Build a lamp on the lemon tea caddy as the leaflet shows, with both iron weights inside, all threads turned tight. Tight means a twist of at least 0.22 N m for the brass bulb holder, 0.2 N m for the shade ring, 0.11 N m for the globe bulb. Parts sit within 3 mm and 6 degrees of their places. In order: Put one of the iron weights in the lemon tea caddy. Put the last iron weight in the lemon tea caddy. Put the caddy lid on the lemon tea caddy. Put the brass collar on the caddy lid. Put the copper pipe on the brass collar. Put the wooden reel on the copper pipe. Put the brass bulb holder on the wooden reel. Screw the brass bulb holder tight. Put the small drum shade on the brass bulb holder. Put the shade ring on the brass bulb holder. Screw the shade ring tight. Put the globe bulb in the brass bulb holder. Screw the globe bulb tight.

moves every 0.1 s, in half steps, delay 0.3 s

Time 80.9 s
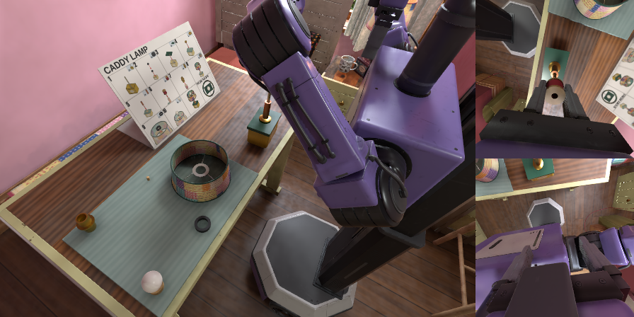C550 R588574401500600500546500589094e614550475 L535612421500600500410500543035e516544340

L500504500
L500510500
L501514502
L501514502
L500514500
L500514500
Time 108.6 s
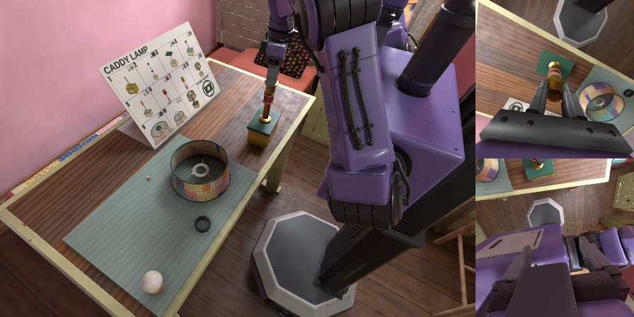C550 R588574401500600500546500589094e614550474 L535613421500600500467500406030e534533341

L500508500499650498500e425548500
L500508500497650499500e430552501
L499508498497650499500e434556504
L499508498498652501500e438560503
L499508498500652500500e444560505
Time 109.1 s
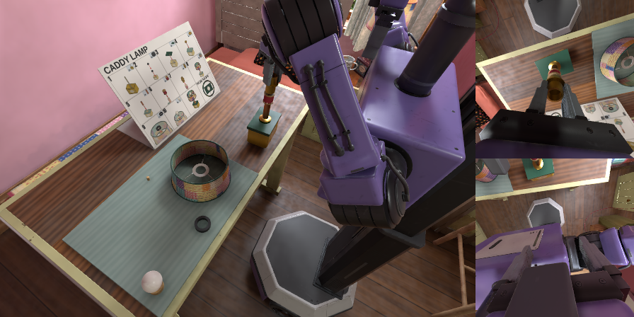C550 R588574401500600500546500589094e614549475 L535613421500600500406500465030e521540340

L499508498500652500500e448564507
L499508498500652500500e451566509
L499508498498652501500e455570512
L497508499500652500500e461572513
L497508499500650500500e465572512
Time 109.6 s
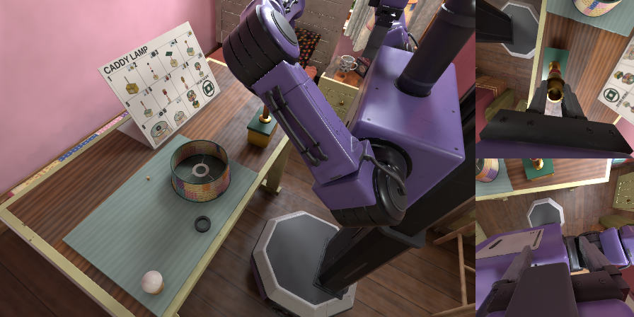C550 R588574401500600500546500589094e614549475 L535613421500600500423500564030e510551341

L497508499500650500500e471572514
L498508501500650500500e475576516
L498508501500652500500e477580517
L498508501500652500500e483578518
L498508501500652500500e487578517
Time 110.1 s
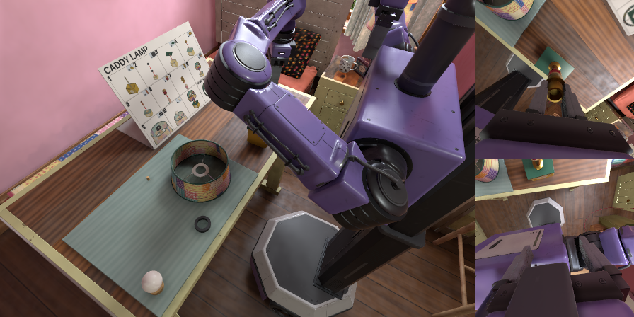C550 R588574401500600500546500589094e614550474 L535613421500600500517500599030e503565343

L498508501500650500500e493576519
L498508501500650500500e497574518
L498508501500650500500e502574518
L499508503500652500500e504558518
Re498500501 L499508503500652500500e505540511
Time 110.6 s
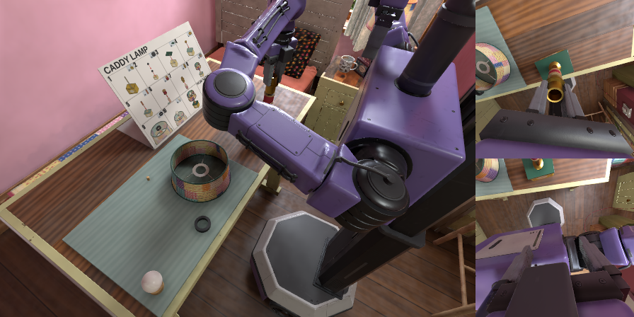C550 R588574401500600500546500589094e614549475 L535613421500600500594500534030e501579347

L499508503500648500500
L499506503500628500500
L499504503500600500500
L499504503500562500500
L501504502500532500500
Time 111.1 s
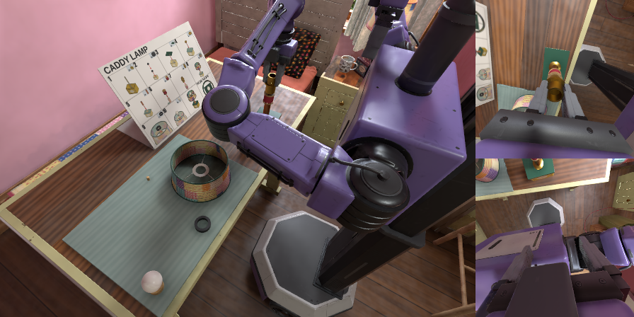C550 R588574401500600500546500589094e614550475 L535613421500600500577500436030e502587349

hold
hold
hold
L500500500500500500500
hold
